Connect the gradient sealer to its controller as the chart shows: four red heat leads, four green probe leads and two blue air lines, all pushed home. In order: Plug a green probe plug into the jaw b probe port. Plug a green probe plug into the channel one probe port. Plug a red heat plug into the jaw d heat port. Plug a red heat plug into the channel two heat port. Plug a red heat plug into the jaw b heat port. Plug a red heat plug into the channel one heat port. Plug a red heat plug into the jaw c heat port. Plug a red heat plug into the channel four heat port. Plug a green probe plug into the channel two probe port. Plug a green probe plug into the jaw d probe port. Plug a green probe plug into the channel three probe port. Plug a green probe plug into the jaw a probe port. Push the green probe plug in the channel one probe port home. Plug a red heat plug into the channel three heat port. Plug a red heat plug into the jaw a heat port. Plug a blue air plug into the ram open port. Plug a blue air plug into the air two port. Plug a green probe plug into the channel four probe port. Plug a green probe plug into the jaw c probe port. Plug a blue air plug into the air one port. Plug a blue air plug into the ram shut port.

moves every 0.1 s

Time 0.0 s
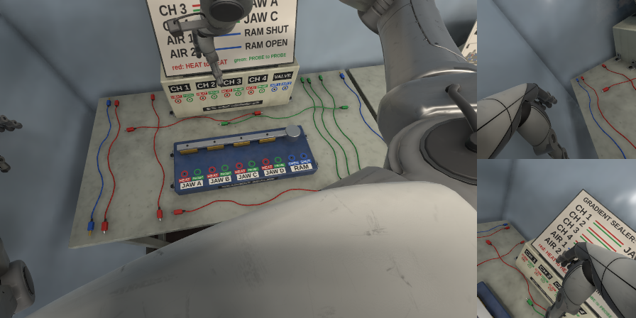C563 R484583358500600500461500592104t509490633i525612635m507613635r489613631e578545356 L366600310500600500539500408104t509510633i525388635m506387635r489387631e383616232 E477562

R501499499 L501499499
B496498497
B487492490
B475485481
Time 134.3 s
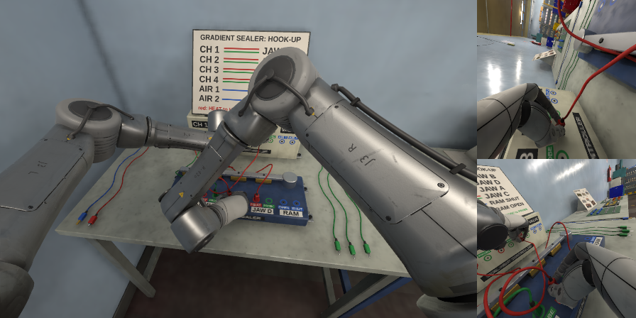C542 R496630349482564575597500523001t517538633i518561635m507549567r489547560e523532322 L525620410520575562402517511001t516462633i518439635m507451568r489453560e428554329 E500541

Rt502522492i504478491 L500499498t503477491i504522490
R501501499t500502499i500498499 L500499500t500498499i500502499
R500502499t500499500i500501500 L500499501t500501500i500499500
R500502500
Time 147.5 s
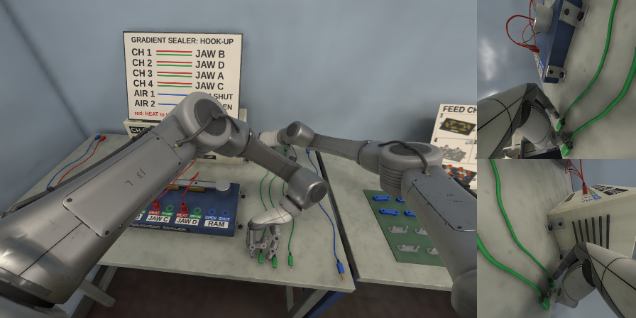C542 R535641428512577563402500519009t516533634i517568636m507547580r490544572e594574322 L518642307492577436599500487014t515471634i516427636m507453580r489456571e482549323 E500541

Rt501506500i500495500 Lt501496500i501506500
Ri500494500
Rt501505500i501494500 L499499499t501496500i501506500
Rt501505500i501494500 Lt500496500i500506499
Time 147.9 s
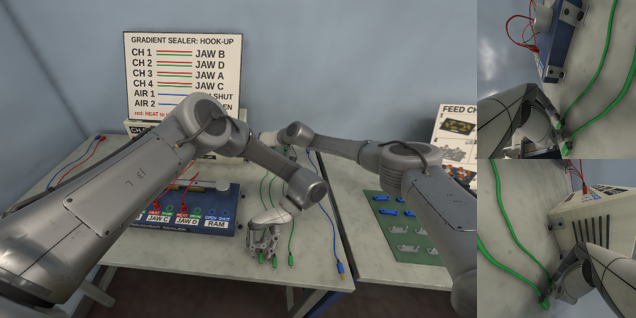C542 R535641428512577563402500519002t516537635i517563636m507547580r490544572e594574322 L518642307492577436599500487008t516467634i517433636m507453580r489456571e482549323 E500541

Rt501514495i502485494m500500499r500500498 Li500506499
Rt503529487i505471486m500500496r500500497 Lt500497500i500506500
Rt505540478i508462476r500500497 Lt500496500
Rt505539479i508463478m500500497r500500497 Lt500498500i500499500
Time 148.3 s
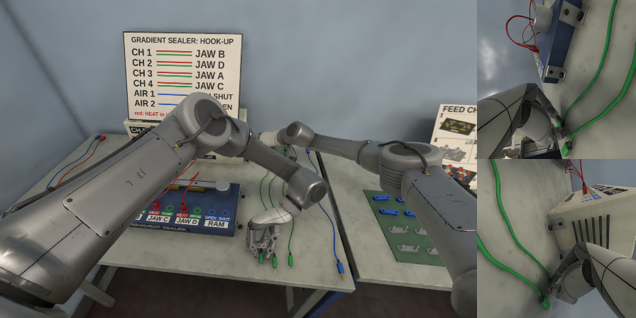C542 R535641428512577563402500519000t517539634i518561636m507547578r490544569e594574322 L518642307492577436599500487003t516464634i517438636m507453580r489456571e482549323 E500541

Rt505539479i508461477m500500497r500500497 Lt501486495i502514494m500500498r500500499
Rt505539479m500500497r500500497 Lt503474489i505526487m500500496r500500497
Rt505539479m500500497r500500497 Lt502482493i504519492
Rt505539480m500500497r500501497 Lt501484494i503518493m500500497r500500497
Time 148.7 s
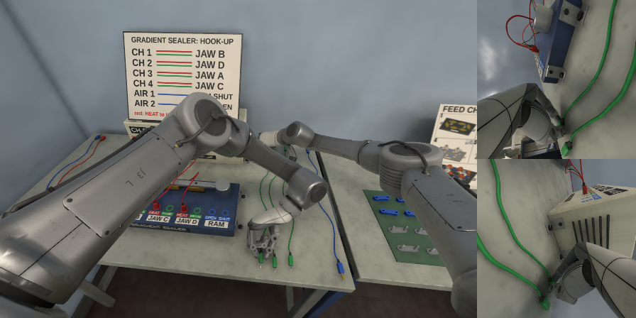C542 R535641428512577563402500519000t517540634i517561636m507547574r490544565e594574322 L518642307492577436599500487000t517461633i518439635m507453577r489456568e482549323 E500541

Rt505538480m500500497r500501497 Lt501482493i503520491m500500497r500500497
Rt505538479m500500497r500501497 Lt502478491i503524489m500500497r500500497
Rt505539479m500500497 Lt501484495i502518493m500500497r500500497
Rt505539480m500500497r499501498 Lt502480492i502522490m500500497r500499497
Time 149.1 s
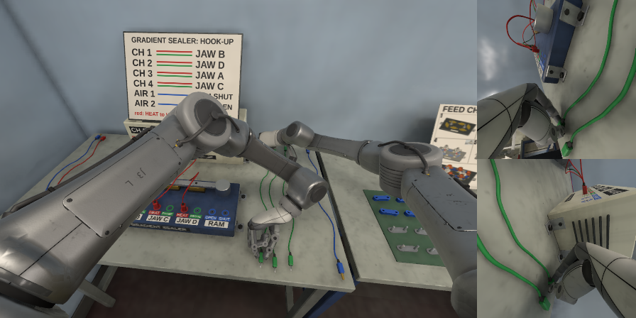C542 R535641428512577563402500519000t517540634i517561636m507548570r489545561e593574322 L518642307492577436599500487000t517462633i517440635m507453573r489456565e482549323 E500541

Rt505538480m500501498 Lt501484495i503517493m500500497r500499497
Rt505538480r500502499 Lt501483494m500500497r500499497
Rt505538479m500501499 Lt502479492i503521490m500500497r500499498
Rt505538480 Lt501483494i503517493m500499497
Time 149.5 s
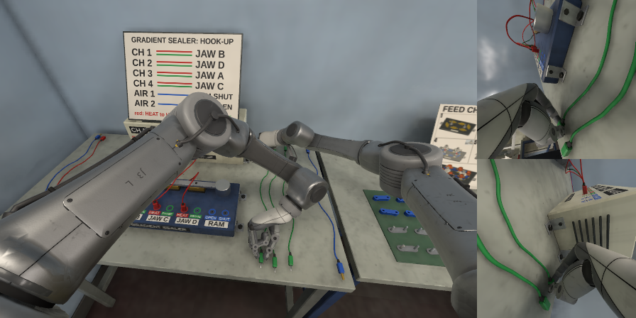C542 R535641428512577563402500519000t517540634i517561636m507549568r489547560e594574322 L518642307492577436599500487000t516462634i517440635m507452570r489455561e482549323 E500541

Rt503530486i506469484 Lt502483494r500498499
Rt501511496i502489496 Lt502483494
Rt500499500i500501500 Lt502483494
Lt502483494
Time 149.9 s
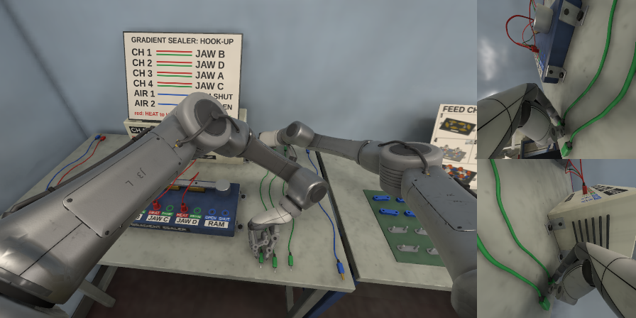C542 R535641428512577563402500519002t517538634i517563636m507549568r489547560e594574322 L518642307492577436599500487000t516462634i517440635m507451568r489453560e482549323 E500541

Rm500500501 Lt502483494
Rt500500499i500500499 Lt502483494
Rt500498499i500502499 Lt502483494
Rt499497500i499503500 Lt502483494
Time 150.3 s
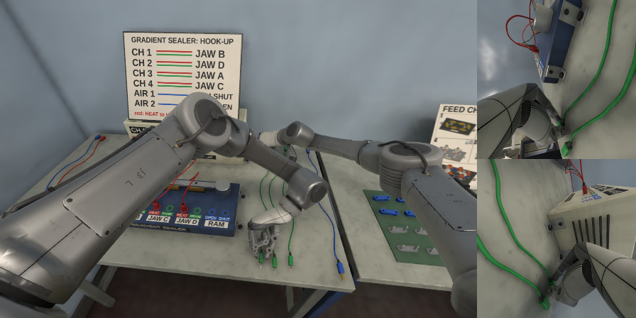C542 R535641428512577563402500519004t516537633i517565635m507549569r489547560e594574322 L518642307492577436599500487000t516462634i517440635m507451568r489453560e482549323 E500541

Ri499503500 Lt502483494
R499499498i500501500m500499503r500498503 Lt502483494
R499500498m500500504r500499505 Lt501483494
Ri500499500m500498508r500499506 Lt501483494
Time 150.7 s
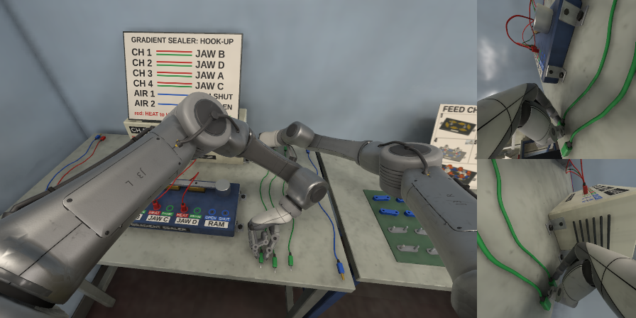C542 R535642428512577563402500519007t516535634i517567635m507548572r489546564e593574322 L518642307492577436599500487000t516462634i517440635m507451568r489453560e482549323 E500541

Rt500501500m500500505r500499506 Lt501483494
Rr500498505 Lt501483494
Rm499500502 Lt501483494
Ri500499500m499499504r500499503 Lt501483494
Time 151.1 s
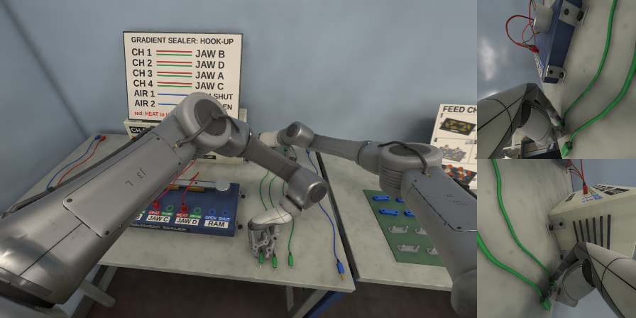C542 R535642428512577563402500519005t516535634i517566635m507548577r489544570e593574322 L518642307492577436599500487000t516462634i517440635m507451568r489453560e482549323 E500541

Rt500504500i500496500 Lt501483494
R499498499 Lt501483494
Rt501504500i501495500m500500501 Lt501483494
Rt500505498i501493498 Lt501483494
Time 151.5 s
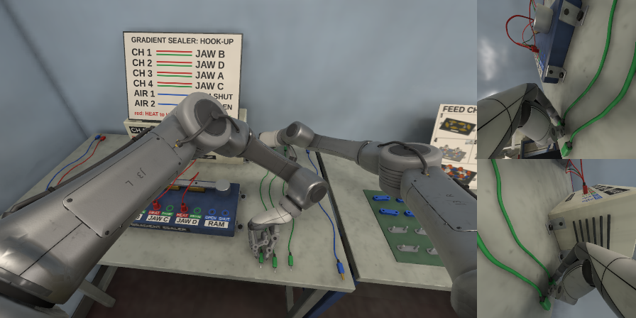C542 R535642428512577563402500519001t516538634i517563636m506547580r489543571e593574322 L518642307492577436599500487000t516462634i517440635m507451568r489453560e482549323 E500541

R499498498t502521492i504479491m500500497r500500497 Lt501483494
Rt504533485i506468483 Lt501483494
Rt504534483i506468482m500500496r500500497 Lt501483494
Rt504535483i506467482m500500497r500500497 Lt501483494
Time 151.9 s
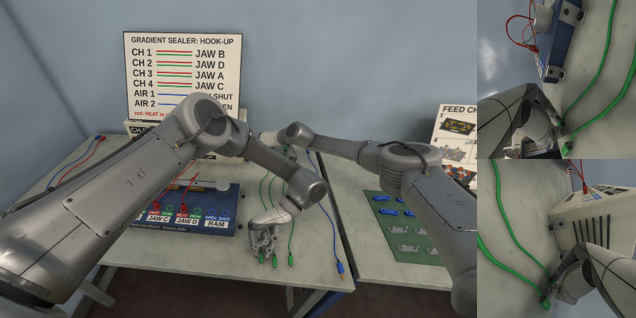C542 R535642428512577563402500519000t517540633i518561635m506547576r489543568e594574322 L518642307492577436599500487000t516462634i517440635m507451568r489453560e482549323 E500541

R499497498t504536482i506466481m500500497r500500497 L499498499t501483494
R499492497t505536482i507465480m500500497r500500497 L498492501t501483494
R498484495500500501500t505537481m500500497r500501497 L497485503t501483494
R497475492500501502500t505537480i507464479m500500497r500501497 L493475507500498499500t501483494
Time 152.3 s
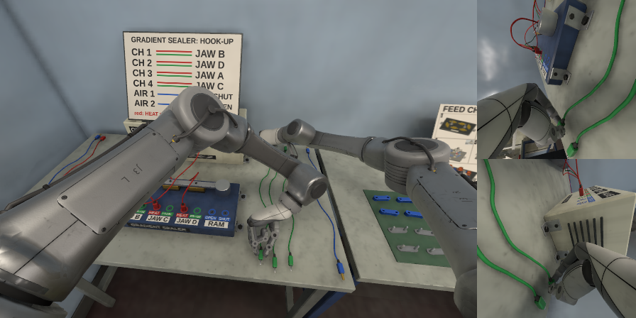C542 R535637426512577563402499519000t517540634i517561635m507547573r489544564e595571322 L517637308492577436599499487000t516462634i517440635m507451568r489453560e481546323 E500541

R495469489499501504500t505538480m500500497r500501497 L488467511501496499500t501483494
R494464487499502506500t505538480m500500497r500501497 L480461516501494499500t502481493i504519492
R493461486499503508500t505538480i508463478m500500497 L476457520501492498500t502477491i504523489e468466506
R493462485498504509500t505538480m500501497r500501499 L473457522501490498500t503473489i504527487
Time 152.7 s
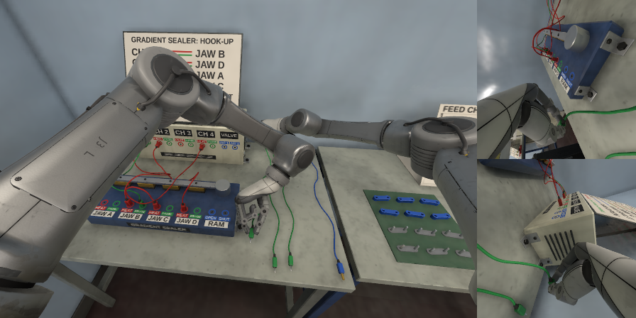C542 R533624422507578562403491523000t517540633i518561635m507547570r489545561e602559321 L511622315500578438600497496000t517462633i522440635m507451568r489453560e469533326 E500541

R493464484497504510500t505538480r500501499 L471459522501489498500t504470486i502530483
R493465484497504512500t505538480 L469461523501488498500t504466484i504533481
R493467484498504513500t505538480 L467462524502487497500t505462481i507536478
R493468484498505514500t505538480 L467462524502486497500t505463481
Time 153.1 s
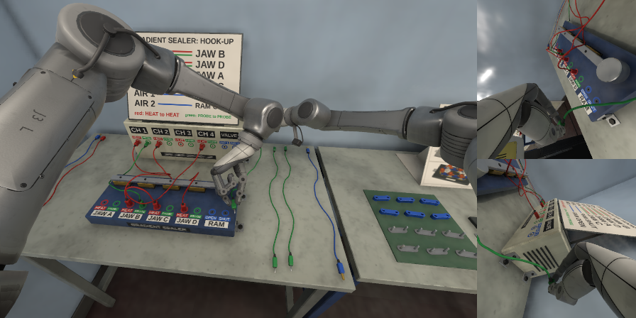C542 R529608415496581559409473531000t517540634i517561635m507548568r489546560e609549318 L497603327516580442598492517000t517462633i518440635m507451568r489453560e450520326 E500541

R492470484497506514500t505538480 L466463523502485497500t505463481e460481494
R492471484497506516500t505538480 L465464524502484497500t505463481e461483492
R492471484498506517500t505538480 L465466524502483496500t505466483i507534480e461486491
R494475485497506517500t505538480 L466469523502483496500t505465483i507535480
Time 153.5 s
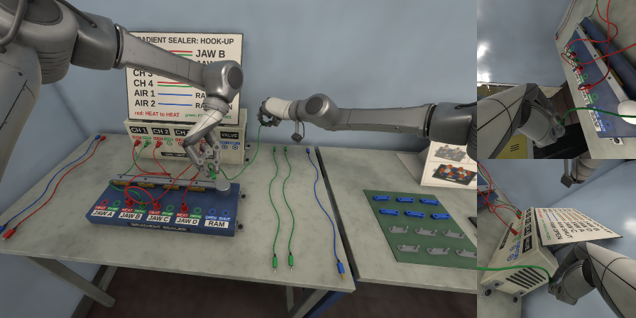C542 R526595408482581556421454540000t517540634i517561635m507548568r489546560e616544314 L483588339534580451590486540000t517461633i518440635m507451568r489453560e431511323 E500541

R493477485497506517500t505538480 L467472522503483497500t505466483i507534480
R494480486497506517500t505538480 L469474520503482497500t504472488i506528486
R494482487498506517500t505538480 L471476519503482496500t503473488i505527486
R494484488498507518500t505538480 L472479518503483496500t503481493i504520491m500499499r499500499
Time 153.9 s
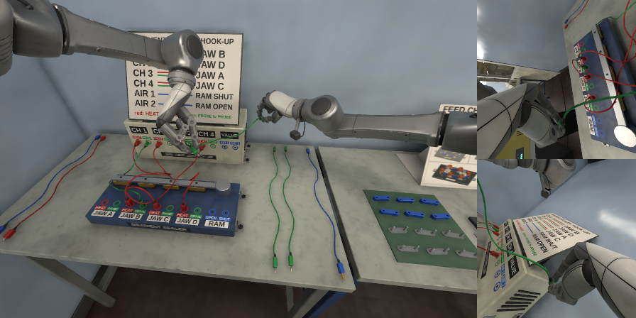C542 R524588403469577555437440549000t517540634i517561635m507548568r489546560e622547310 L472578347548580464578480560000t517462633i517440635m507451568r489453560e416507317 E500541

R495486489497507518500t505538480 L473481517503483496500t502484495i503517493
R496489490497507517500t505538480 L475483515503482496500t502484495
R496490490498507517500t505538480 L476485514503482496500t502483494m500501501e480499490
R496491490498506518500t505538480 L477487514503482496500
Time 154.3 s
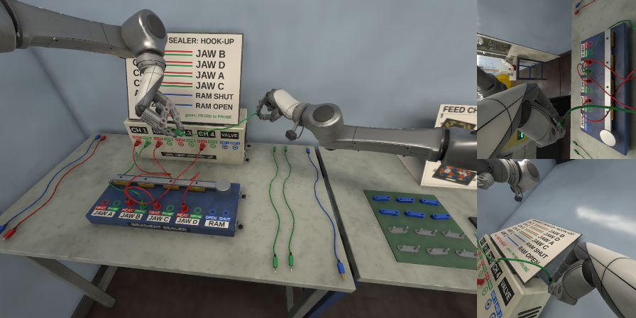C542 R522582399455570556460429557000t517540634i517561635m507548568r489546560e625554307 L461571356561578483557472577001t516463634i517440635m507451567r488453559e404506311 E500541

R496493491498506518500t505538480e501529496 L479488512503483496500t503480493i504519492r501500501
R497495492498507518500t505538480 L481490512503482496500t502482494i503518493
R496495492497507518500t505538480 L482492511503482496500t502483494i501517493
R496497492497507517500t505538480 L482494510503482496500t502483494
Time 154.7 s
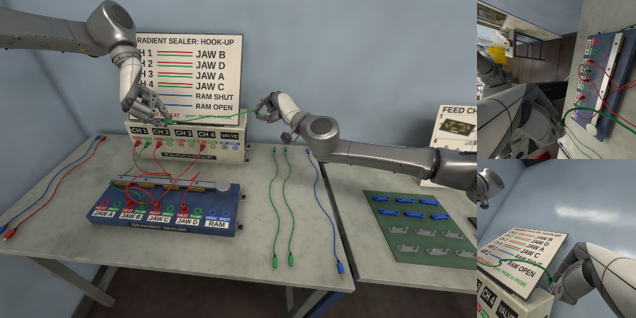C542 R520579396442557558489424564000t517540634i517561635m507548568r489546560e626565305 L452567363567574506530466589000t516462634i517440635m507452568r489453560e395507306 E500541

R497498493498507517500t505538480 L484494509503482496500t503483494
R497499492497506516500t505538480e494525499 L486495507503482496500
R495500490496505513500t505538480e495517500 L489497505502482496500
R492500486494502508500t505538480e496505502 L492499503500482497500
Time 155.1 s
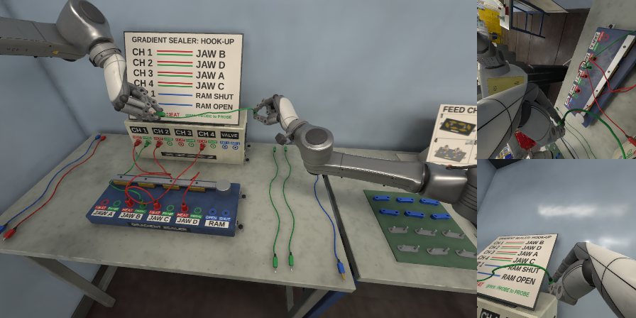C542 R517578392436548560511428569000t517540634i517561635m507548568r489546560e624574304 L447565368567569527502462593000t516462634i517440635m507452568r489453560e386507300 E500541

R489500482491500504500t505538480e498493504 L495500502499482498500t503481493i504519491
R488501479490499502500t505538480e498490505 L496501501498482498500t503482493i504518492
R487502477491499502500t505538480e499491504 L496503501498482498500t503479492i504521490
R486504477491499502500t505538480 L496505501498482498500t504475490i502525488
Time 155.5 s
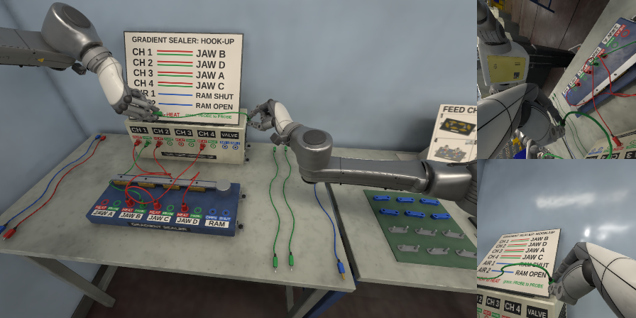C542 R512580383433553552513439578000t517540634i517561635m507548568r489546560e624571305 L444566370559569542476465591000t517462634i517440635m507452568r489453560e381508294 E500541

R486505476490499501500t505538480 L497506501498481498500t505471487i504528485
R485507475490499501500t505538480 L496508502498481498500t505468485i507531483e492502492
R484508473490499502500t505538480 L496509503498482498500t506464482i508534480e494501493
R484510473490499502500t505538480 L496511503498482498500t506463481i508536479e494503494
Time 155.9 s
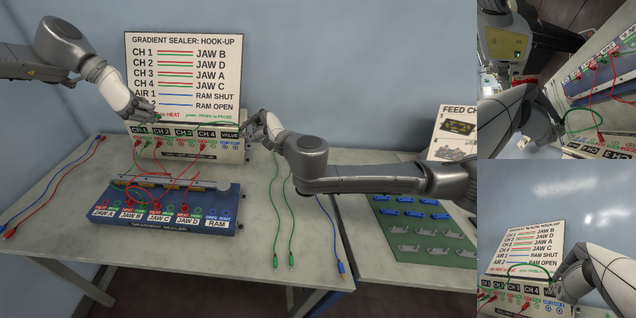C542 R505583372431558543513452587000t517540634i517561635m507548568r489546560e622569307 L442570372547569555450469581000t517461633i517440635m507452568r489453560e377508290 E500541

R483511472490499501500t505538480 L496513504498482498500t506463481i508536478e493504494
R482513471490499501500t505538480 L495515504498482498500t506463481e492508496
R481515470490499502500t505538480 L495518505498481498500t506463481e491513498
R480518469490499502500t505538480 L495520506498481498500t506463481e493513499
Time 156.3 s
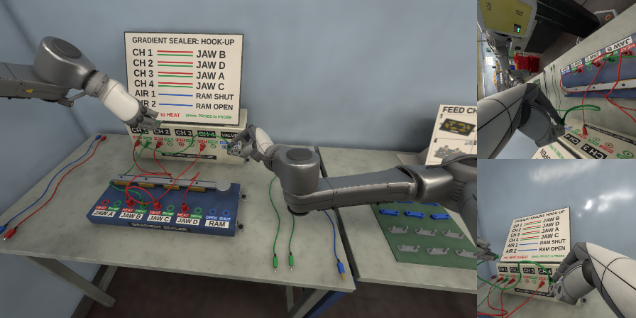C542 R497590359429562533513466593000t517540634i517561635m507548568r489546560e618572310 L439578376532570564428474565000t517461633i518440635m507452568r489453560e373511287 E500541

R479519468490499502500t505538480 L495521507498482498500t506463481
R479521467491498501500t505538480e481517507 L495524508498482498500t506463481
R478523467491498501500t505538480e479518507 L495527509498482498500t506463481
R476526467490499502500t505538480e476523506 L495532511498482498500t506463481
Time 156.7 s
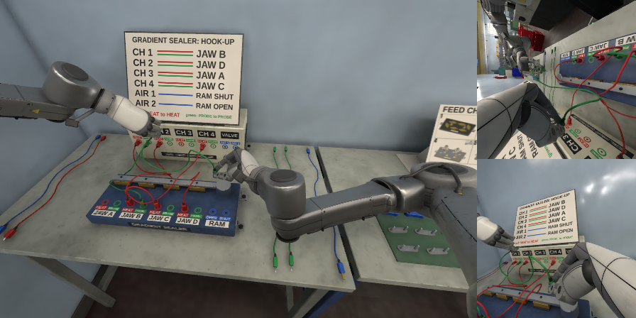C542 R487600345427564522512480597000t517540634i517561635m507548568r489546560e609580313 L436589380516572567413479544000t517461633i518440635m507452568r489453560e371515287 E500541

R475529468490499502500t505538480e474527503 L494535513498482499500t506463481
R474532470490499502500t505538480e474529501 L494539516498482499500t506463481
R475535474491499502500t505538480e475529498 L495542519499482498500t506463481
R479532484492499501500t505538480 L496542521499485499500t506463481
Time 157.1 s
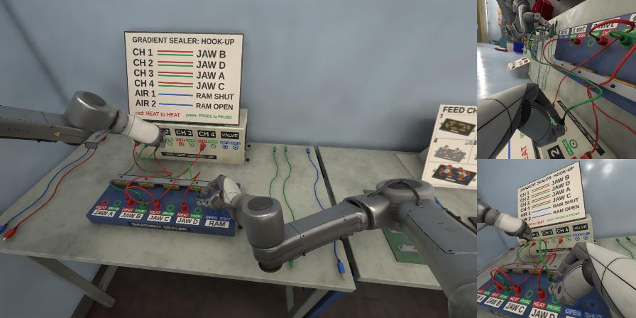C542 R475615333424564512511495599000t517540634i517561635m507548568r489546560e598593314 L432608388500575566403482519000t517461633i518440635m507452568r489453560e373523293 E500541

R484527495494499501500t505538480 L497537522499489499500t506463481
R492520509496499501500t505538480 L500529521500493499500t506463481
R498512517t505538480e502498501 L502521518501496500500t506463481
R501504513t505538480 L503510510t506463481
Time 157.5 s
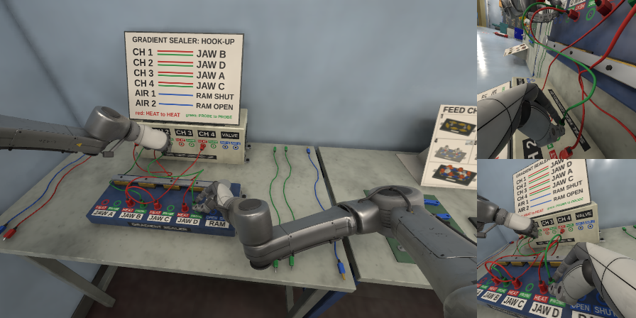C542 R472623337424564508510500599000t517540634i517561635m507548568r489546560e594598312 L431619397494576565402484510000t517461633i518440635m507452568r489453560e376533300 E500541

R502500504500500500500t505538480 L502502503t506463481
Rt505538480 Lt505466483i507534481
Rt505538480 Lt504473489i505527487m500499499r499500499
Rt505538480 Lt503481493i504520492m500499498
